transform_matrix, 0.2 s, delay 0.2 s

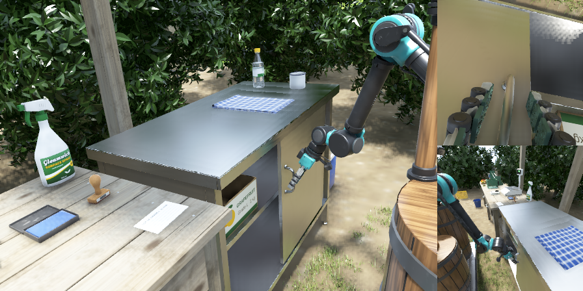R 448 624 629, -1 48 -88, -100 0 0, 44. Camera -770 135 1326, 76 54 -36, 55 -83 -9
matrix: 0.003 -1.000 -0.005 0.448 -0.880 -0.005 0.475 0.624 -0.475 0.003 -0.880 0.629; gripper: 0.044

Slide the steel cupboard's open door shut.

matrix: 0.005 -1.000 0.000 0.448 -0.883 -0.005 0.469 0.624 -0.469 -0.002 -0.883 0.628; gripper: 0.007
